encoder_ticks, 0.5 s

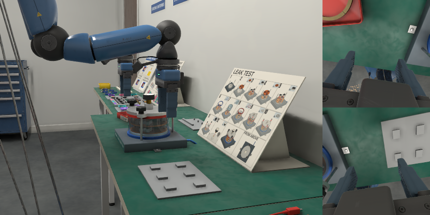R joints 12 9 93 0 -102 -8, 481 -296 158, 0 0 -100, -5 -100 -1, 75. L joints -9 5 98 0 -103 6, 460 153 157, 0 0 -100, -6 -100 0, 75. Torso joints 842. Base. Camera 146 -1206 342, 32 93 -18, 94 -33 1
2179,2146,3109,2051,889,1953,75,1941,2103,3159,2047,880,2116,75,842,0,0,2048

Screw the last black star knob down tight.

done
